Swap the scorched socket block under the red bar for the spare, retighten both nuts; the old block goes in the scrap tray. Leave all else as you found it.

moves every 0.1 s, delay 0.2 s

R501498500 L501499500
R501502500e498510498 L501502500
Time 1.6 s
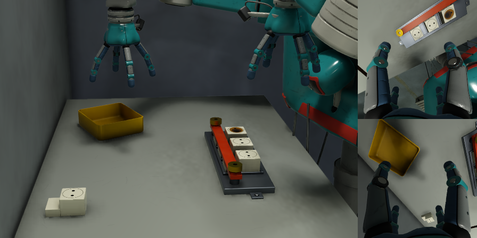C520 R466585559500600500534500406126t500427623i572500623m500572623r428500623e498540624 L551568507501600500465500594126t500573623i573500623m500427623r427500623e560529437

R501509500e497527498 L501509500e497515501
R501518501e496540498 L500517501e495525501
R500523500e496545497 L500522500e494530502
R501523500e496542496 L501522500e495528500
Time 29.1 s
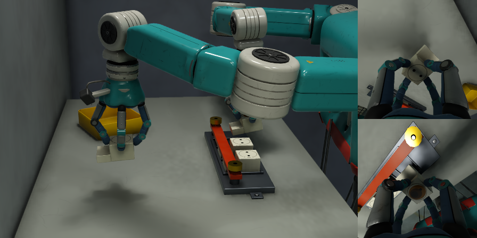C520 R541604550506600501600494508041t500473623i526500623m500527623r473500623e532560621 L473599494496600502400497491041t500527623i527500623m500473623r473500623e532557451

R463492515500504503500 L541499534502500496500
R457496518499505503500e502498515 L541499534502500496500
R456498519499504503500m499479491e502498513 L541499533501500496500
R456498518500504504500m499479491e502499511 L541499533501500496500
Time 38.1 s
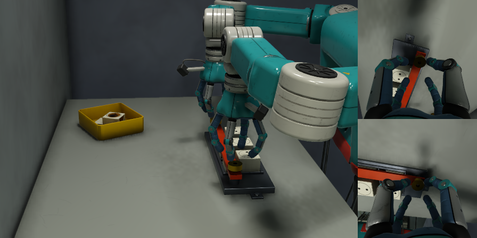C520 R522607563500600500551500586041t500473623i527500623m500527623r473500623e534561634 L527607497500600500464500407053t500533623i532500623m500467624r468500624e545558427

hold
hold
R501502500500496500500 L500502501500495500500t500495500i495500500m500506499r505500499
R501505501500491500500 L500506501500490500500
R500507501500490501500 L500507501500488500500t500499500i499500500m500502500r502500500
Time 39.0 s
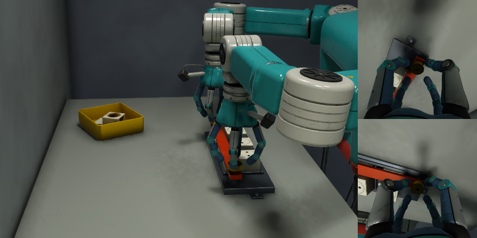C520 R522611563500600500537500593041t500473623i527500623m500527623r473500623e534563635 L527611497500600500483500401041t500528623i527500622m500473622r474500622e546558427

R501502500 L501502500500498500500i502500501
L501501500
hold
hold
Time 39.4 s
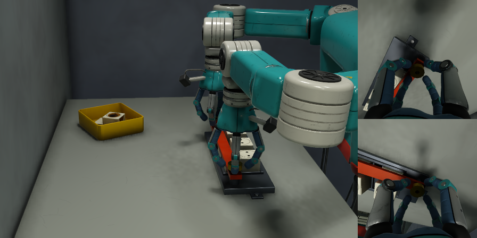C520 R522613564500600500532500595041t500473623i527500623m500527623r473500623e534564635 L527613497500600500489500401041t500527623i527500623m500474623r474500623e545559427

hold
R501499500500501500500t500505500i495500500m500495500r505500500 L501498500500501500500t500494500i495500500m500505500r505500500
R501499500500503500500 L501498500500503500500
R501499500500507500500t500505500i495500500m500495500r505500500 L501498500500507500500t500494500i495500500m500505500r505500500
R501498500500513500500t500505500i495500500m500495500r505500500 L501499500500513500500t500494500i495500500m500505500r505500500
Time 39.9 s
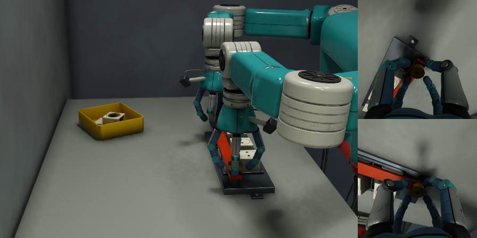C520 R522613563500600500533500594037t500475623i525500623m500525623r474500623e534564635 L527613497500600500487500401037t500525624i526500623m500475623r475500623e545559427

R501498500500526500500t500505500i495500500m500495500r505500500e500497501 L501499500500526500500t500494500i495500500m500505500r505500500
R501499500500540501500t500505500i495500500m500495500r505500500 L500499500500540500500t500498500i495500500m500505500r505500500
R501499500500550501500t500501500i499500500m500499500r501500500 L500499501500550500500t500500499i495500500m500501500r501500500
R501499500500556500500t500506497i492500496m500491496r508500496 L501499501500556501500t500494497i495500497m500506497r506500497
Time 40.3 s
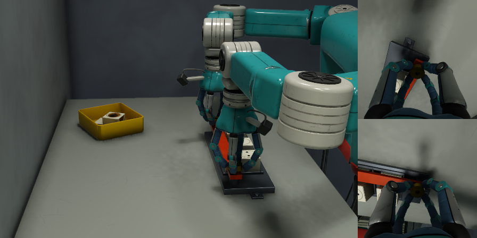C520 R522613563500600500560500580027t500480624i520500623m500521624r479500623e534563635 L527613497500600500458500409027t500519624i520500623m500480624r480500624e545560427

R500499500500559500500t500511494i484500492m500484492r515500492 L501499500500559501500t500488495i487500494m500513494r513500494
R501499500500559500500t500515492i480500489m500480489r519500490 L501499500499559500500t500484493i481500490m500520490r519500490e499501501
R501498500500559501500t500513493i481500490 L501498501499559500500t500486493i483500491m500518491r517500491
R501498500500560501500e500496499 L501498501500560500500
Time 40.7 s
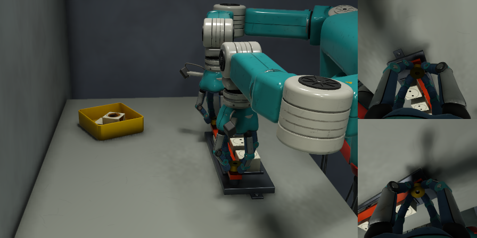C520 R522613563500600500598500519025t500482623i519500623m500520623r481500623e534564635 L527613497500600500408500461025t500519623i519500623m500481623r481500623e545561427

R501498500500559500500 L501498500500559501500t500486493i482500490m500519490r517500491
R501498500499559500500 L501498500500559501500t500485493i481500490m500520490r519500491
R501498500500560501500 L501498500499560500500
R501498499500559501500 L501498500499560500500e499499502
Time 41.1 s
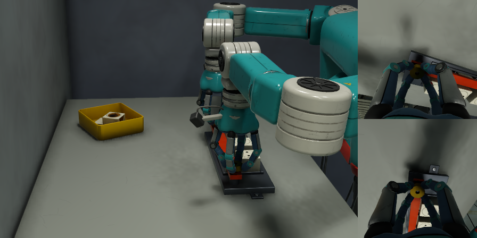C520 R522613564500600500568500427024t500482623i519500622m500519623r482500622e534563635 L527613497500600500418500557024t500518623i519500623m500481623r482500623e545562427

R501498499500559500500 L501498500500559500500
R500498500500559500500 L501498500500559500500
R500498499500559500500e500497500 L501498500500559500500
R501498499500560501500 L501498500500559501500
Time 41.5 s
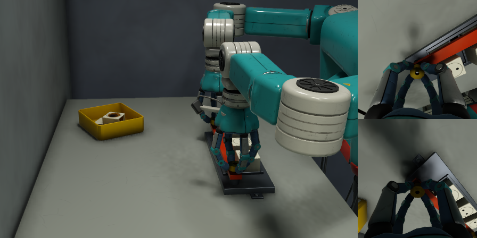C520 R522613564500600500486500401024t500482623i519500622m500519622r482500622e534563635 L527613497500600500493500600024t500518623i519500623m500481623r482500623e545563427

R500498500500560501500 L501498500500559501500
R500498500499559501500 L500498500499559500500
R500498500499559501500 L500498500499560500500
R500498500500559500500 L500498500500560500500
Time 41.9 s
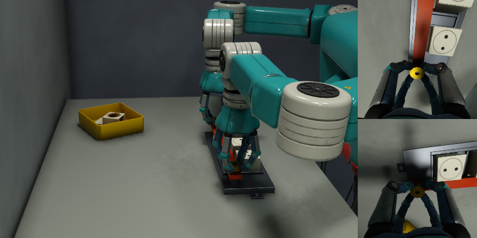C520 R522614564500600500414500449024t500482623i519500622m500519622r481500622e534562635 L527613497500600500573500568024t500518623i519500623m500481623r482500623e545564427

R500498499500559500500e500496499 L500498500500559500500e500499499
R500498500500560501500 L500498500500559501500
R500498500500560501500 L501498501500559501500
R500498500500559500500 L500498501499559500500
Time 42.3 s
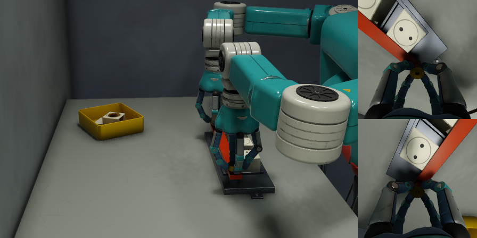C520 R522614564500600500407500536024t500482623i518500622m500519622r481500622e534561635 L527613497500600500599500485024t500518623i519500623m500481623r481500623e545565427

R500498500499559500500 L500498501499559500500
R500498500500555501500 L501498501500555500500
R500498500500534501500 L501498501500535500500
R500498500500512501500
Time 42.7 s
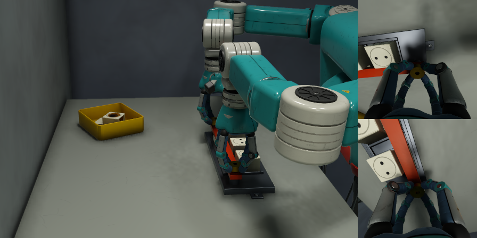C520 R522614564500600499469501595024t500482623i518500622m500519622r481500622e534562635 L527613497500600499551499414024t500518623i519500623m500481623r481500623e545566427

hold
R500498500500500500500 L501498501501500501500
hold
hold
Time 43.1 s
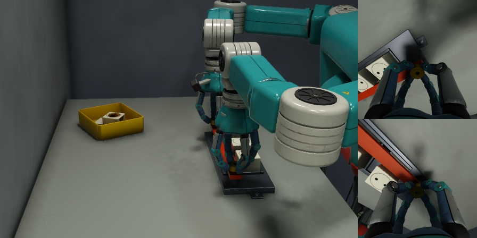C520 R522614563500600500489500599024t500482623i518500622m500519622r481500622e534561635 L527614497500600499532499405024t500518623i518500623m500481623r481500623e545566427

Rt500510496i486500494m500486494r514500494 L500498501500499500500t500489495i486500493m500515493r515500493
R500497500500497500500t500503498i495500498m500495498r505500498 L500498501500497500500t500496498i495500498m500505498r505500498
R500498500500490500500t500499500i501500500m500501500r499500500 L501498501500491500500t500501500i501500500m500499500r499500500
R500498500500482500500t500498500i502500500m500502500r498500500 L501498501500482500500t500502500i502500500m500498500r498500500e500497499
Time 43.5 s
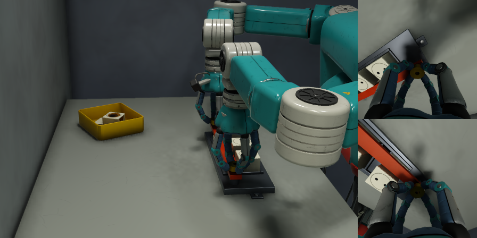C520 R522614563500600500489500599024t500482623i519500623m500519623r481500623e534562635 L527614497500600500532500405024t500519624i519500623m500481623r481500623e545566427

R501498500500466500500t500497500i503500500m500503500r498500500e500497499 L500498500501465500500t500503500i503500500m500497500r497500500
R501498500500450500500t500497500i504500500m500503500r497500500 L500498500501449500500t500503500i504500500m500496500r496500500
R501499500500443500500 L501499500501443499500t500505499i505500500m500495500r496500500
R501500501500442500500 L501499500500443499500t500503499i503500500
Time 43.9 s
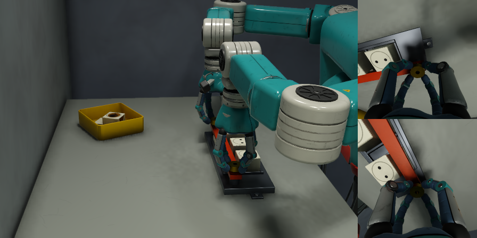C520 R522613563500600500442500582031t500478623i522500623m500522623r477500623e534561635 L527613497500600500574500433032t500523624i522500623m500478623r478500623e545565427

R501499500500442500500t500498500i502500500m500501500 L501499500500443500500m500498500
R501498500500442500500m500501500r499500500 L502498500500442500500e500496500
R501498500500442500500m500501500e500498500 L501498500501442500500
R501499500500442500500t500499500m500501500r499500500 L501498500501442500500
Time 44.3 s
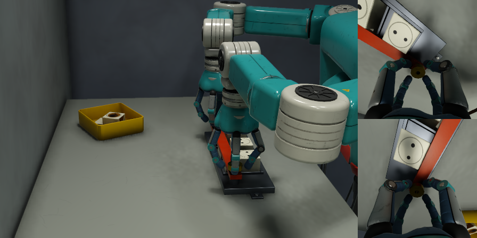C520 R522613563500600500400500508035t500476623i524500623m500524623r476500623e534562635 L527613497500600500599500513038t500526623i525500623m500475623r475500623e545564427

R501499500500442500500m500501500 L501499500500442500500
R501499500500442500500 L501499500500442500500
R501498500500442500500 L501499500500442500500
R501498500500442500500 L501499500501442500500e501496499
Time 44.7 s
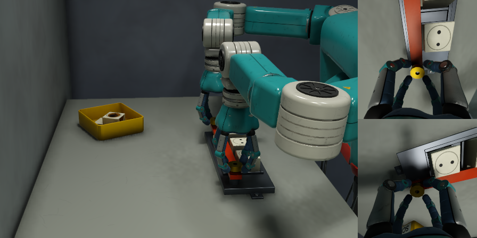C520 R522613564500600499430500428037t500475623i525500623m500525623r475500623e534563635 L527613497500600500553500585038t500526623i525500623m500475623r475500623e545564427

R501499500501442500500e500499500 L501498500501442500500
R501499500501442500500 L501498500500442500500
R501498500500442500500 L501498499500442500500
R501499500500442500500 L501499500500442500500
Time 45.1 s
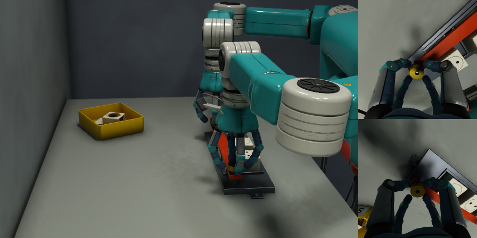C520 R522613564500600500500500400037t500475623i525500623m500525623r475500623e534563635 L527613497500600500479500598038t500526623i525500623m500475623r475500623e545562427

R501499500500442500500 L501499500500442500500
R501498500500442500500e500498500 L501499500500442500500
R501498500500442500500 L500498500501442500500
R501498500500443500500 L501498500501442500500
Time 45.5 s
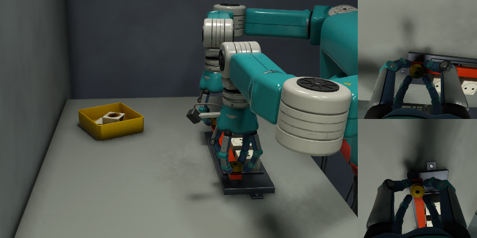C520 R522613564500600500577500436037t500475623i525500623m500525623r475500623e534564635 L527613497500600500411500546038t500526623i525500623m500475623r475500623e545562427

R501499500500442500500 L501499500500442500500e500496500
R501499500500442500500 L501499500500442500500
R501499500500442500500e500498499 L501498500500442500500
R501498500500442500500 L501498500500442500500
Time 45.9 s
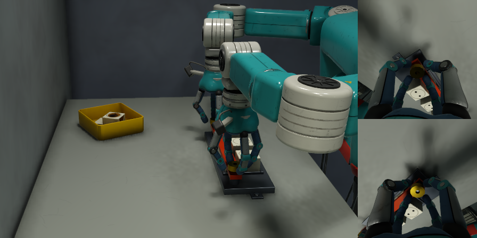C520 R522613564500600500596500529037t500475623i525500623m500525623r475500623e534564635 L527613497500600500412500452038t500526623i525500623m500475623r475500623e545561427

R501498500500442500500 L500499500501442500500
R501499500500447500500 L500499500501447500500
R500499500500467500500 L501499500500466500500
R501499500500488500500
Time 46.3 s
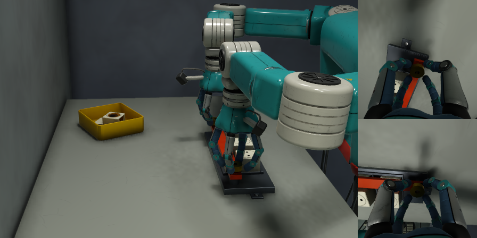C520 R522613564500600500542500591037t500475623i525500623m500525623r475500623e534564635 L527613497500600500479500402038t500526623i525500623m500475623r475500623e545560427

hold
R501498500
Rt500504500i497500500m500496500r504500500 Lt500496500i496500500m500504500r505500500
R500498500500502500500t500505500i496500500m500495500r505500500 L501498500500501500500t500495500i495500500m500505500r506500500
R500499500500503500500t500505500i496500500m500495500r505500500 L501498500500503500500t500495500i495500500m500505500
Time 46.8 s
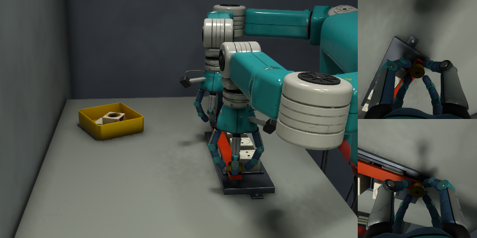C520 R522613564500600500532500595037t500475623i525500623m500525623r475500623e534564635 L527613497500600500489500401038t500526623i525500623m500475623r475500623e545560427

R501499500500507500500t500505500i496500500m500495500r505500500 L500498500500507500500t500495500i495500500m500506500r506500500
R501499500500513500500t500505500i496500500m500495500r501500500 L501499500500513500500t500497500i495500500m500505500r506500500
R501499500500526500500t500499500i496500501m500500499 L501499500500526500500t500501500i499500500m500503500r501500500
R501499500500539501500t500505498i495500498m500493497r508500497 L501499500500540500500t500491496i487500494m500512494r513500493
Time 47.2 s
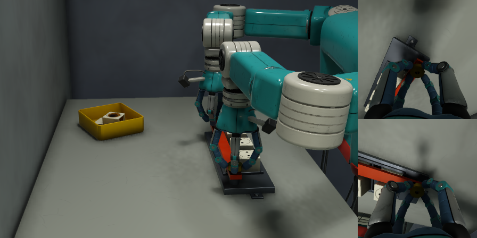C520 R522613564500600500540500592027t500480623i520500623m500520624r479500624e534564635 L527613497500600500481500402027t500520624i521500624m500480624r481500624e545560427

R501499500500549501500t500513493i483500491m500481490r520500490e500497500 L501500500500549500500t500483491i476500486m500524486r525500485e501499499
R501499500500554500500t500518491i478500487m500476487r525500486 L501499500500554501500t500477487i469500479m500531479r532500478
R501498500500556500500r523500487 L501498500499556501500m500530480
R501498500500557500500t500516492 L500498500499557501500
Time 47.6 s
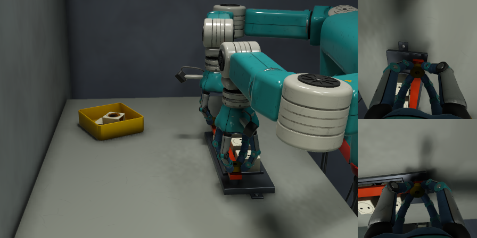C520 R522613564500600500586500551024t500482623i518500623m500519623r481500623e534564635 L527613497500600500427501432024t500519623i519500623m500482623r482500623e545560427

R501498500500557500500 L500498500500557500500i470500481
R501498500500557500500 L500498500500557500500r530500480
R501498499500556501500e500496500 L500498500500556501500
R501498499500556501500 L500498500500556501500
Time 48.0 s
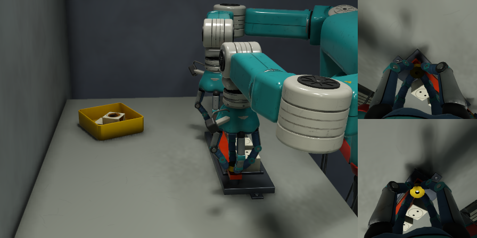C520 R522614564500600500595500469023t500482623i518500622m500519623r481500623e534564635 L527613497500600500401500511023t500518622i519500623m500482623r483500623e545562427

R500498500500557500500t500517491i478500487m500476487r524500487 L500498500499557501500
R500498500500557500500t500519490i475500485m500474485r526500485 L500498500499557500500
R500498500500557500500t500521488i473500482m500471482r529500482 L500498501500557500500e500498500
R500498500500557500500t500522487i471500481m500470481r530500481 L500498501500557500500
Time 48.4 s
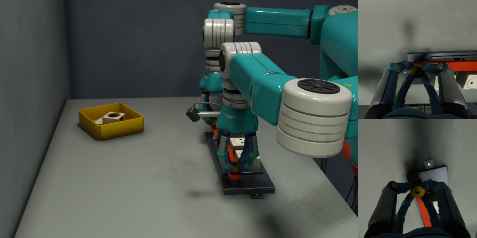C520 R522614564500600500548500413023t500482623i518500623m500519623r481500623e534563635 L527613497500600500434500575023t500518622i519500623m500482623r482500623e545563427

R500498500500557501500 L500498501500557501500
R500498500500556501500 L500498501500556501500
R500498500500556500500 L500498501500556500500
R500498500499557500500e500496500 L500498501500557500500
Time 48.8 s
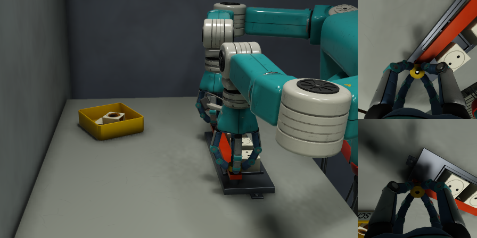C520 R522614564500600500456500410023t500482623i518500622m500518622r482500623e534563635 L527613497500600500525500597023t500518622i518500623m500482623r482500623e545563427

R500498500500557501500 L500498501500557500500
R500498500500557501500 L500498501500557501500
R500498500500557500500t500519489i474500484m500473484r527500484 L501498501500557501500
R500498500499556500500t500517491i478500487m500477487r523500487 L501498501500556500500e500499500
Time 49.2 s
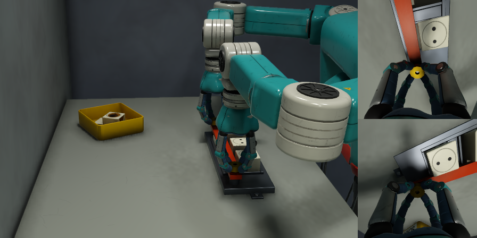C520 R522614564500600500407500464023t500482623i518500622m500518622r482500623e534562635 L527614497500600500584500554023t500518622i518500622m500482623r482500623e545564427

R500498500500551501500t500519490i475500485m500474485r526500485 L501498501499551500500
R500498500500545501500t500521488i473500482m500472482r529500482 L501498501500544500500
R500498500500539500500t500522487i471500481m500470481r530500481 L501498501500538500500
R500498500500533500500 L501498501500533500500
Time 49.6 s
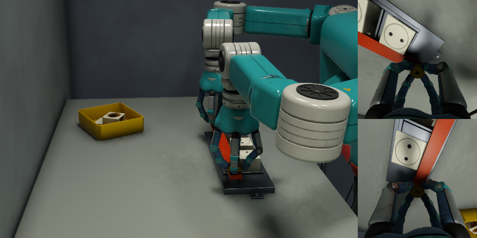C520 R522614563500600500414500551023t500482623i518500622m500518623r481500623e534562635 L527614497500600500595500468023t500518622i518500623m500482623r482500623e545565427

R500498500500523501500 L501498501500524500500
R501498500500515501500 L501498501500515500500
R501499500500496500500 L501499500500496500500
hold
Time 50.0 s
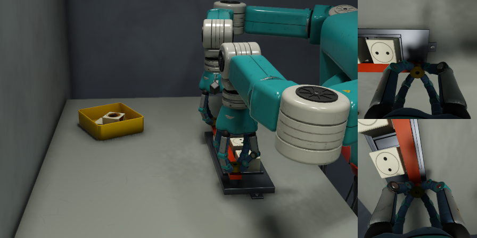C520 R522614563500600500442500582023t500482623i518500622m500518623r481500623e534562635 L527614497500600500573500432023t500519623i518500623m500482623r482500623e545565427

hold
hold
hold
Rt500517490i477500486m499476486r524500486 L501498500500507500500
Rt500515491i480500488m499478488r522500488 L501498500500516500500
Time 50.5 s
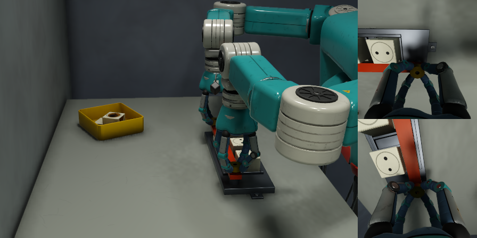C520 R522614563500600500438500578023t500482623i518500622m500518623r482500623e534562635 L527614497500600500577500436023t500518622i518500623m500482623r482500623e545565427

Rt500515492 L501499500500527500500
L501499500500534500500
L501499500500497500500
hold
